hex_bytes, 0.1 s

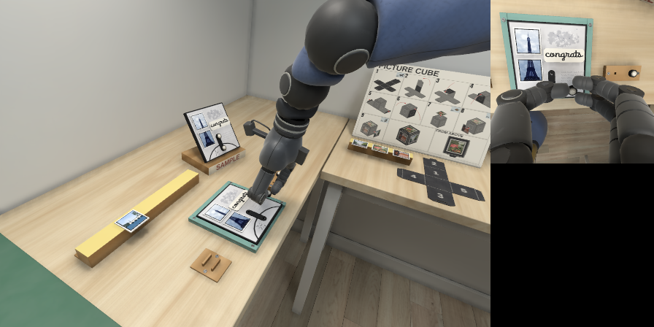R 71 358 465, -12 97 19, 52 -10 85, 5, tips 0 -16 159, 15 9 158, -15 15 162. Base. Camera 415, 4 52 85, 100 -7 0

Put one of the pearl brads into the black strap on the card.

7E37AC80F84F76F7E8FFF800800800800800800800800800800800800
